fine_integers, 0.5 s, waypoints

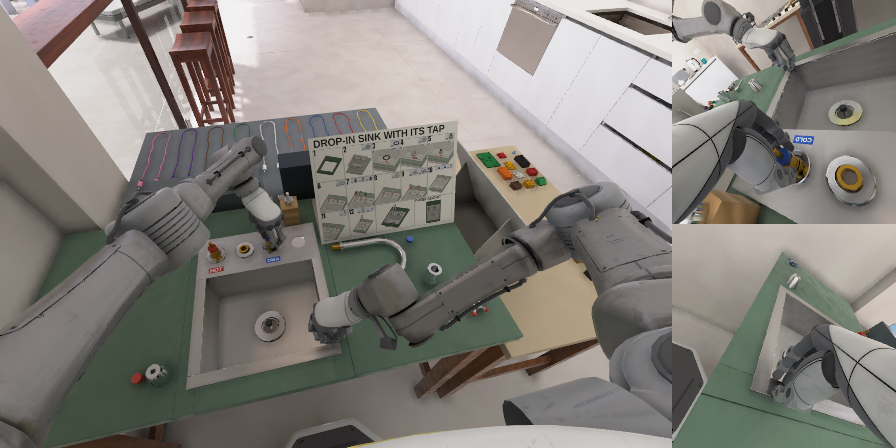R 367 -56 870, 0 0 -100, 21 98 0, 7, tips 17 38 134, 26 61 136, 7 62 135, -11 44 71. L 661 62 890, -3 1 -100, 76 65 -2, 21, tips 15 -31 134, 26 -68 136, 7 -67 135, -11 -47 60. Base. Head -12 50. Camera 132 -17 1559, 63 -13 -77, -21 -98 0
36722,-5599,86952,3366,31188,5,719,1657,3834,13383,2562,6108,13594,703,6237,13530,-1098,4379,7088,66142,6182,89026,-13089,-28250,116,2059,1532,-3065,13377,2588,-6759,13552,674,-6728,13536,-1064,-4678,6030,0,0,0,-2098,8721

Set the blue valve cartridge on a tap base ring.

36682,-5769,86483,3376,31193,-9,1553,1445,3010,13668,2563,6100,13594,736,6158,13604,-1097,4378,7099,66191,6201,88964,-13080,-28224,104,3456,1426,-2537,13385,2593,-7492,13561,674,-7602,13538,-1061,-4530,6712,-4,7,5,-2124,8698
